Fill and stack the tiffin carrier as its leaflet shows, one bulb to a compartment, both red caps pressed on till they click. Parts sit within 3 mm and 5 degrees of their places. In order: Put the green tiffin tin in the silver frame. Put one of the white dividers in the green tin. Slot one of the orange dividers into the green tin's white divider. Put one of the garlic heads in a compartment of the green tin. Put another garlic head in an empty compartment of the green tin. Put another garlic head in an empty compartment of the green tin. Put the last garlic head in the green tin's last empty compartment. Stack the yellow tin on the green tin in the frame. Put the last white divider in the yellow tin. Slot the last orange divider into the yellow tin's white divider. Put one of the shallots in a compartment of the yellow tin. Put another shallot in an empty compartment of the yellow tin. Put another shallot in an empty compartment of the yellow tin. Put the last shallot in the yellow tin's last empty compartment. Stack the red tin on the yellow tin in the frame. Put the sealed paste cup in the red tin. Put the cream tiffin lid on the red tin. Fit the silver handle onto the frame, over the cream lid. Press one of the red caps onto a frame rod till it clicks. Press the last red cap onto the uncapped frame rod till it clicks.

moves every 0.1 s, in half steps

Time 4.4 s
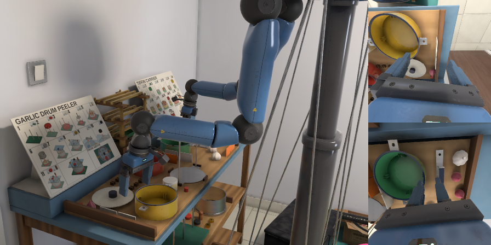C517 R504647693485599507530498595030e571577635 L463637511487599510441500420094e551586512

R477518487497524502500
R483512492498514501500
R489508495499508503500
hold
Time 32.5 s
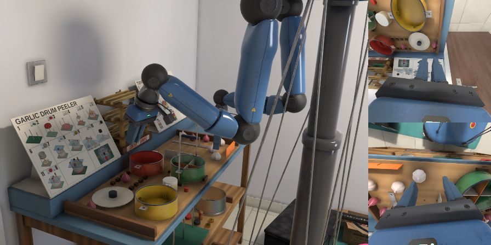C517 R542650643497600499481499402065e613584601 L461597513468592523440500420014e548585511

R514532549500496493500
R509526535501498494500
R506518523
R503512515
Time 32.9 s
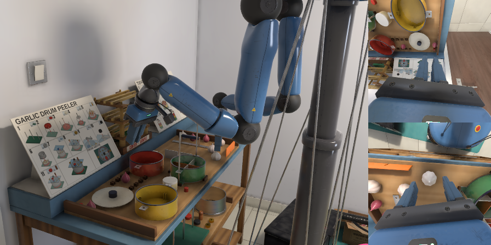C517 R544655649500600499483499401065e608585603 L462597513468592523440499420014e548585511

hold
hold
hold
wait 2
R502520499
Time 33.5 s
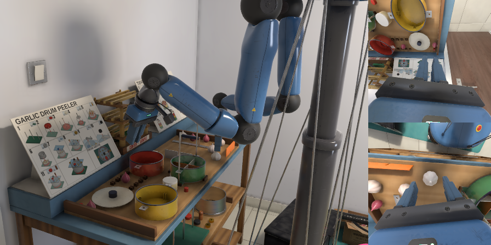C517 R544656650500600500483500401065e608585603 L462597513468592523440499420014e548585511

R501538497
R499544498
R500542500
R500534500
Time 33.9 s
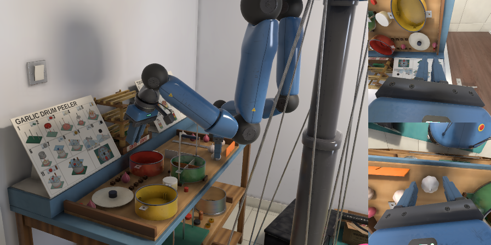C517 R545665649500600499483499401065e606585604 L462597513468592523440499420014e548585511

R500524500
hold
R500504500
hold
R500502500501498502460
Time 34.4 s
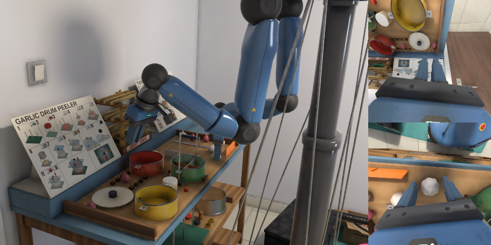C517 R545666649500600499483500401065e606585604 L462597513468592523440499420014e548585511

R500502500501498502460
R500502500500500500460
hold
R500504500500500500460
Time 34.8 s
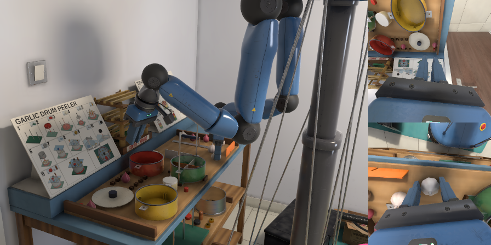C517 R545666649500600500483500401049e606585604 L462597513468592523440499420014e548585511

R500504500500500500490
R500504500500500500490
R500504500500500500490
R500504500500500500490
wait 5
R500484500
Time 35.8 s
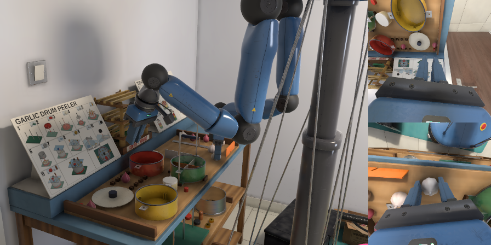C517 R545666649500600500483500401044e606585604 L462597513468592523440500420014e548585511

R499464496500498500500
R496446476502492503500
R494434453503486508500
R488428430504482512500
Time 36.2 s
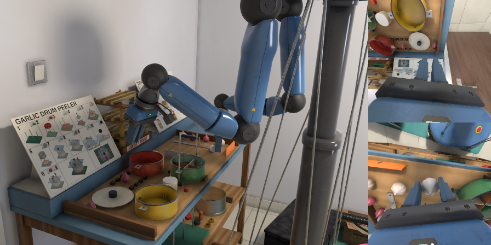C517 R543653642495600502491502400044e612584601 L462597513468592523440499420014e548585511

R479428413504476512500
R467442403505472511500
R456462401505470511500
R446486408503466508500
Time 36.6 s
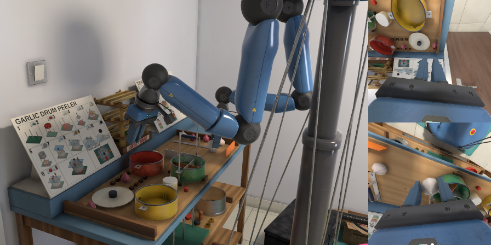C517 R536641621487599505512507401044e622582604 L462597513468592523440499420014e548585511

R439504418502466499500
R442518440498472489500
R448526463496478483500
R457526483494484485500
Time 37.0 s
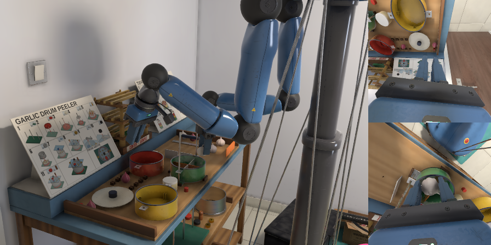C517 R524645610495600502532503405044e609585610 L462597513468592523440499420014e548585511

R468522496496490488500
R480516499497496492500
R490510500498498497500
R496506501
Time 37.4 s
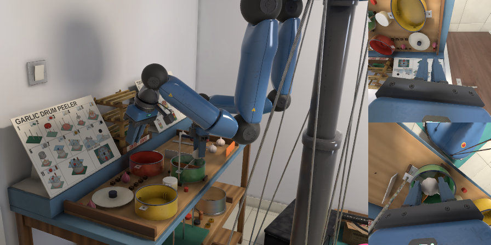C517 R520648610500600499535500406044e600586610 L462597513468592523440499420014e548585511

hold
hold
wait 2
R500506500502500499500
R500512500
